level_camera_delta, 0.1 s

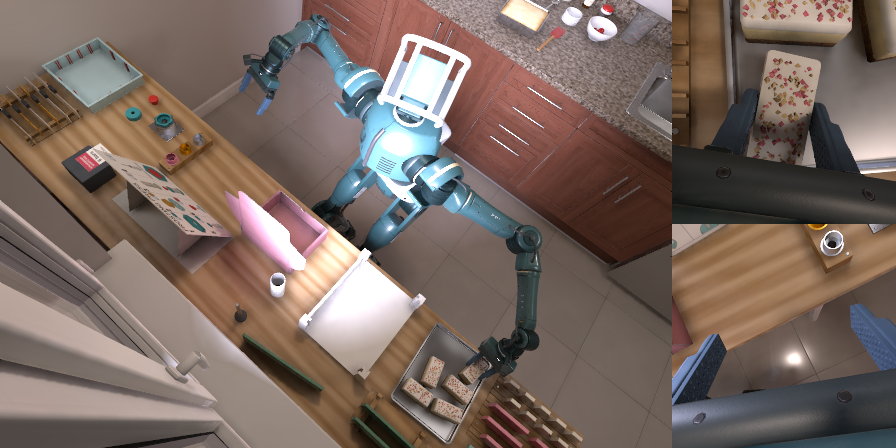R -146 1086 1003, -45 83 -32, -57 0 82, 110. L 646 1316 155, -39 87 -32, -63 0 78, 45. Base. Camera 1357, 12 89 44, 99 -14 0

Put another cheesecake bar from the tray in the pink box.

R500500500 L500500500500500500497 B500500500
